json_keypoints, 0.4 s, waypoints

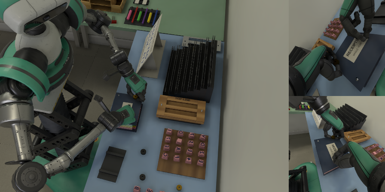R 333 -46 80, -30 30 -91, 70 71 1, 0, tips 15 41 124, 23 50 125, 6 48 123, -10 41 61, -22 40 55. L 376 73 63, 0 2 -100, -87 49 1, 10, tips 18 -29 106, 18 -63 107, 6 -44 74, -10 -40 66, -21 -39 59. Base. Camera 562 -761 1184, -11 60 -79, 98 18 0
{"right": {"points": [368.3, -82.7, 188.5, 325.6, -53.6, 79.8, 339.6, -39.3, 79.9], "thumb": [15.3, 40.9, 124.1], "index": [23.3, 50.3, 125.2], "middle": [5.8, 48.2, 123.3], "ring": [-9.6, 41.1, 61.0], "little": [-21.6, 39.7, 55.3]}, "left": {"points": [375.2, 70.8, 182.7, 362.7, 80.3, 62.9, 388.4, 65.7, 62.7], "thumb": [17.9, -28.6, 105.7], "index": [18.1, -62.9, 107.3], "middle": [5.8, -43.5, 73.6], "ring": [-10.2, -40.1, 65.5], "little": [-21.3, -39.3, 59.1]}, "base": [0.0, 0.0, 0.000]}

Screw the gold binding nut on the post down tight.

{"right": {"points": [368.4, -84.9, 181.9, 324.6, -56.5, 73.3, 339.0, -41.9, 73.3], "thumb": [16.1, 44.8, 122.6], "index": [23.2, 48.7, 124.9], "middle": [6.4, 49.0, 124.9], "ring": [-9.7, 41.3, 61.7], "little": [-21.4, 39.7, 55.2]}, "left": {"points": [377.3, 69.7, 183.1, 375.6, 85.0, 63.2, 379.8, 56.3, 63.0], "thumb": [18.0, -28.2, 105.6], "index": [18.2, -63.5, 107.7], "middle": [6.0, -43.5, 73.3], "ring": [-10.2, -40.1, 65.2], "little": [-21.3, -39.3, 59.6]}, "base": [0.0, 0.1, 0.000]}
